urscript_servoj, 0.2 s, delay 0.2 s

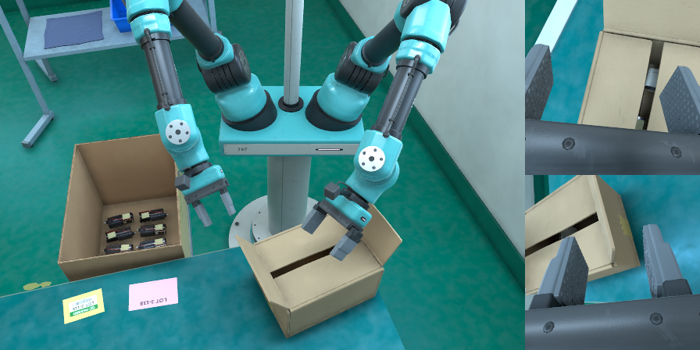R joints -3 21 111 70 10 101, 611 -182 289, 68 43 -60, 28 -90 -33, 50. L joints -13 33 99 63 15 64, 669 48 282, 56 -60 -57, -81 -52 -26, 94. Camera 1226 -61 1119, -66 -2 -75, -2 100 -2
servoj([-0.0479, 0.3699, 1.9416, 1.2226, 0.1807, 1.7573]) # right
rq_move(121) # right
servoj([-0.2229, 0.5768, 1.7302, 1.0985, 0.2703, 1.1159]) # left
rq_move(0) # left

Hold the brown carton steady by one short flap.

servoj([0.0211, 0.4727, 1.8674, 1.3497, 0.3970, 1.6197]) # right
servoj([-0.1674, 0.7459, 1.6508, 1.4703, 0.3652, 0.5650]) # left
